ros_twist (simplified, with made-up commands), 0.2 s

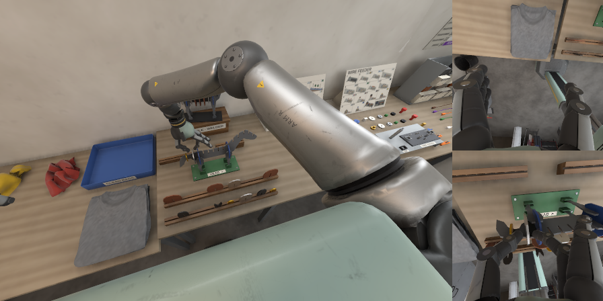R 576 17 199, -11 -12 -99, 0 -99 12, 16, tips 0 -17 145, 23 87 141, 0 16 146, -23 88 140. L 340 446 460, 0 0 -100, 0 -100 0, 126, tips 0 76 145, 23 -74 147, 0 -74 147, -23 -74 147. Base. Head -16 53. Camera 126 -17 753, 57 -17 -80, -28 -96 0

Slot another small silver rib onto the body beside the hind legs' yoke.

right_twist: {linear: {x: -0.036, y: -0.026, z: 0.080}, angular: {x: 0.00, y: 0.02, z: -0.26}}
right_gripper: {position: 0.019}
right_thumb: {thumb_x: 0.000, thumb_y: 0.000, thumb_z: 0.000}
right_index: {index_x: 0.000, index_y: 0.013, index_z: -0.008}
right_middle: {middle_x: 0.000, middle_y: 0.000, middle_z: 0.000}
right_ring: {ring_x: 0.000, ring_y: 0.030, ring_z: -0.021}
left_twist: {linear: {x: 0.000, y: 0.000, z: 0.000}, angular: {x: 0.00, y: 0.00, z: 0.00}}
left_gripper: {position: 0.126}
left_thumb: {thumb_x: 0.000, thumb_y: 0.000, thumb_z: 0.000}
left_index: {index_x: 0.000, index_y: 0.000, index_z: 0.000}
left_middle: {middle_x: 0.000, middle_y: 0.000, middle_z: 0.000}
left_ring: {ring_x: 0.000, ring_y: 0.000, ring_z: 0.000}
cmd_vel: {linear: {x: 0.000, y: 0.000}, angular: {z: 0.00}}
head: {pan: 0.00, tilt: 0.00}
